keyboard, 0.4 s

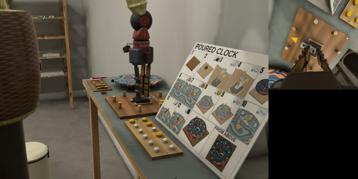R 26 313 1075, 0 100 0, -67 0 -75, 22. Base. Camera 369, 0 27 96, 100 1 0

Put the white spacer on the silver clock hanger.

> f2 z11
